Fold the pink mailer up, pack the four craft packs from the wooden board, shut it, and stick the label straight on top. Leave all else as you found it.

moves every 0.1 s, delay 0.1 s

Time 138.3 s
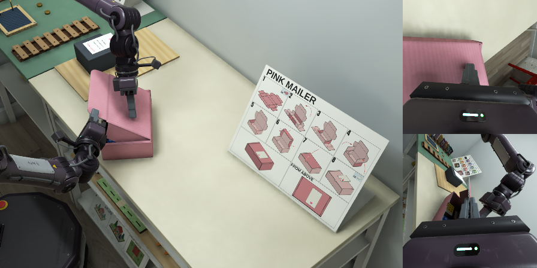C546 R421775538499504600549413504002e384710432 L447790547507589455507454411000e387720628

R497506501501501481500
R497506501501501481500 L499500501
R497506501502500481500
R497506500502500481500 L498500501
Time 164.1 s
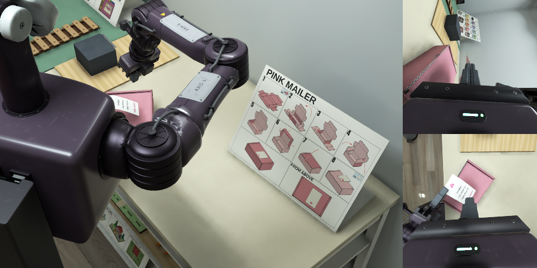C546 R450760557474593527573500568000e513684480 L427780550502502600517401502000e366758441

R500511499 L506508499499499500500
R500523500 L511516499498499500500
R500528501 L513519499497499500500
R500528501 L511519499497499500500
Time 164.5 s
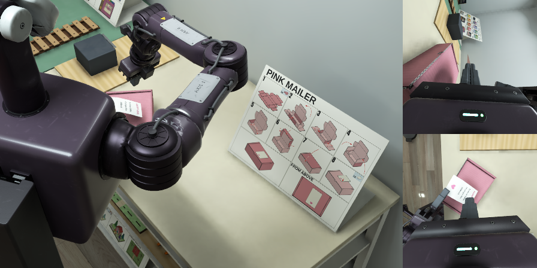C546 R450764557474593527573500568000e512687480 L429783550501504600517402503000e370758441

R499528500 L504518499495500500500
R499527500 L497517499492501500500
R499527501 L494517498491502501500
R499526501 L494516498492502501500
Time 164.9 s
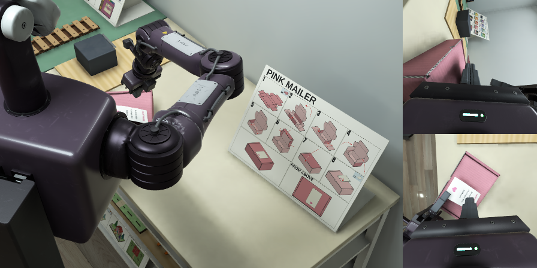C546 R450778558474593527573500568000e510693481 L432792551500512599517402512000e374758441

R500515500 L496510499495501500500
hold
hold
R500499498
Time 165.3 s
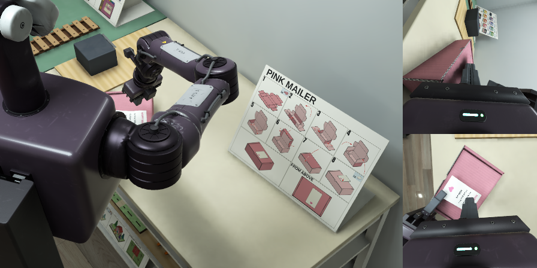C546 R450785558474593527573500568000e508697481 L430797550502520598518404519000e372758441

hold
hold
hold
R499499498
